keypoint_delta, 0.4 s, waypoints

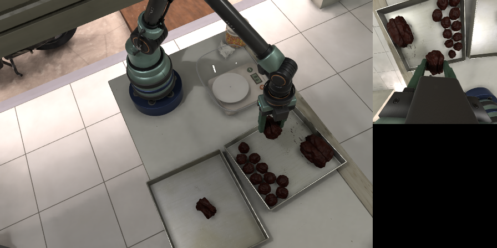R 137 810 435, 0 100 0, -98 0 -20, 42. Camera 929, -10 87 49, 99 11 0

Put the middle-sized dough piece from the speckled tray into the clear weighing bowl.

R497474506495501498507501501
